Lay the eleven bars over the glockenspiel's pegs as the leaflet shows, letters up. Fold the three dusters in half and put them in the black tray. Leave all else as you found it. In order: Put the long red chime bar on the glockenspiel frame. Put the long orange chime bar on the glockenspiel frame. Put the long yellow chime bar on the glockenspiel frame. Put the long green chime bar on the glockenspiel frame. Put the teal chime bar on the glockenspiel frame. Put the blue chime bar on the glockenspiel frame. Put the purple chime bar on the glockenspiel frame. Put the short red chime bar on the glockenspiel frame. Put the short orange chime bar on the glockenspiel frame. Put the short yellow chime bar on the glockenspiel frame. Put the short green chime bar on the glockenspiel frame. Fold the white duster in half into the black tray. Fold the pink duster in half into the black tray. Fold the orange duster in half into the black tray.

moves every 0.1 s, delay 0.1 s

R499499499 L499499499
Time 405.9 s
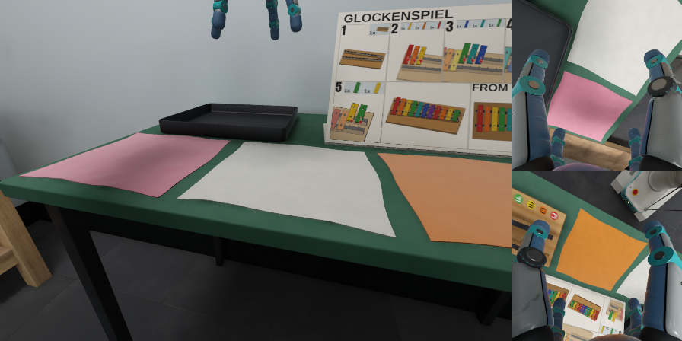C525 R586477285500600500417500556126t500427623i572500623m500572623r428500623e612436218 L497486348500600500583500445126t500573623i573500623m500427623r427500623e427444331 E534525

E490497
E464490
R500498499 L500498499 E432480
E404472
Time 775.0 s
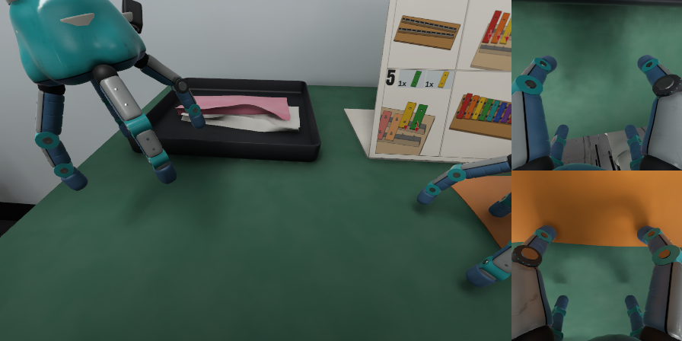C540 R559549281483599502425488435117t500434624i565500623m500565624r435500623e632498246 L468532297517598499575488564117t500566623i565500624m500435624r435500624e388487288 E504540

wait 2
R500500500
hold
R499501499
hold
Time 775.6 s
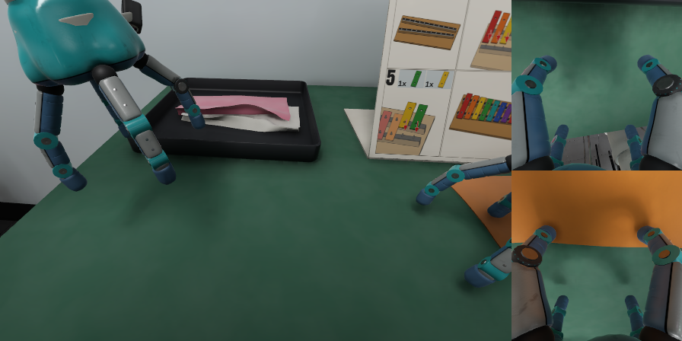C540 R559550281483599502425488435117t500434624i565500623m500565624r435500623e632498246 L468532297517598499575488564117t500566623i565500624m500435624r435500624e388487288 E504540

R500500499
R500500500
R500501500
R499501499
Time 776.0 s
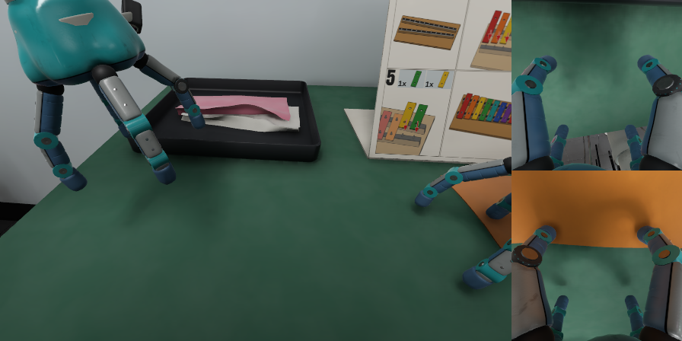C540 R559550281483599502425488436117t500434624i565500623m500565624r435500623e632498246 L468532297517598499575488564117t500566623i565500624m500435624r435500624e388487288 E504540

R497501499
R494501500
R490500500
R487499500t500501500i499500501
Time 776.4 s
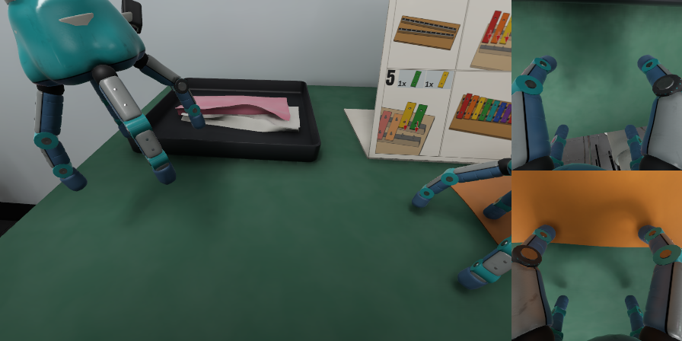C540 R557551281484599502424489436119t500433623i567500622m500565624r435500623e630500248 L468532297517598499575488564117t500566623i565500624m500435624r435500624e388487288 E504540

R484499500t500502500
R482499501i498500501
R481498501t500502500i497500501
R481498501
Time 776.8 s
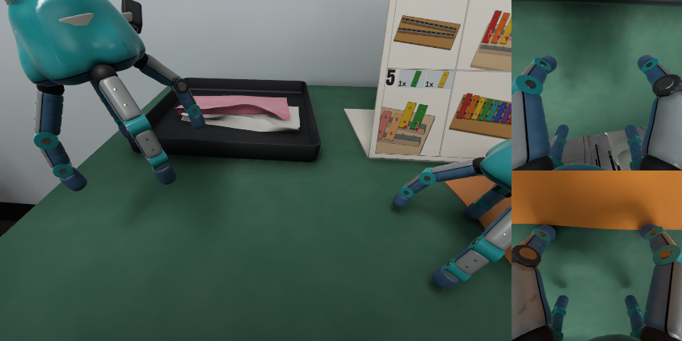C540 R551551282483599501425488436117t500434623i568500623m500565624r435500623e627502252 L468532297517598499575488564117t500566623i565500624m500435624r435500624e388487288 E504540

R481498500t500499500
R481499501t500499500i500500499
R482500501i501500500
R482500501i501500500
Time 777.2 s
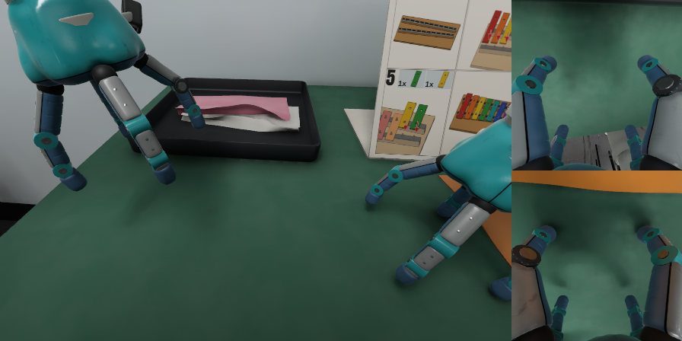C540 R543551282483599501425488435117t500434623i565500623m500565624r435500623e620506257 L468532297517598499575488564117t500566623i565500624m500435624r435500624e388487288 E504540

R481500501
R481501501
R481500501
R481498500i495500501
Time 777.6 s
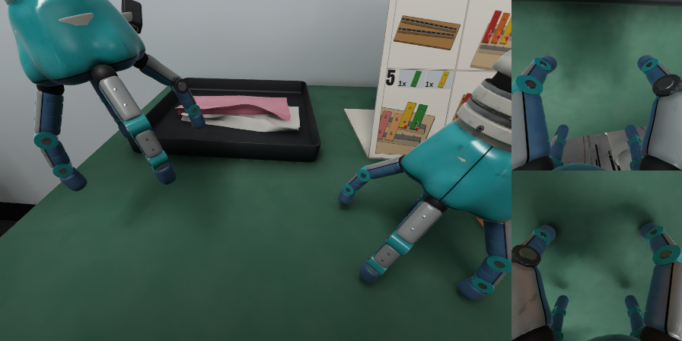C540 R535551283483599501425488435117t500434623i569500622m500565624r435500623e613509263 L468532297517598499575488564117t500566623i565500624m500435624r435500624e388487288 E504540

R481498500t500501500i495500501
R482498501i495500501
R482498501i497500501
R481499501i500500501
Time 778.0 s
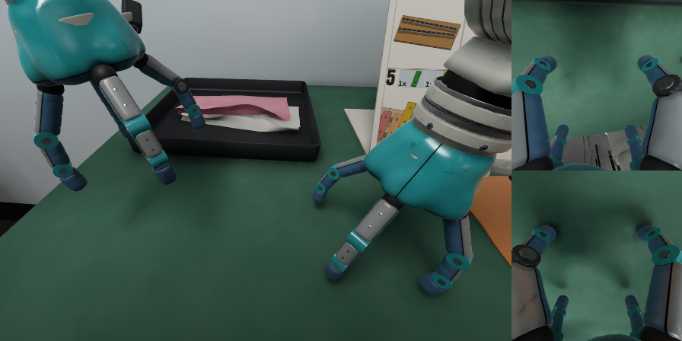C540 R526551283483599501425488435117t500435623i564500623m500565624r435500623e604511268 L468532297517598499575488564117t500566623i565500624m500435624r435500624e388487288 E504540

R481499501i501500500
R481500501
R481501500
R482500500
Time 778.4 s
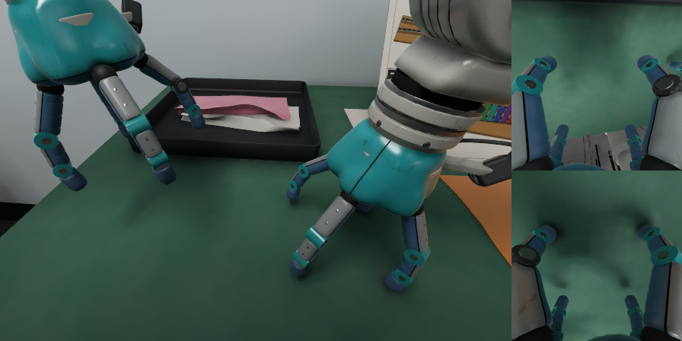C540 R518551284483599501425488435117t500435623i568500623m500565624r435500623e596512272 L468532297517598499575488564117t500566623i565500624m500435624r435500624e388487288 E504540

R484498501
R487498501
R490498500
R493499500
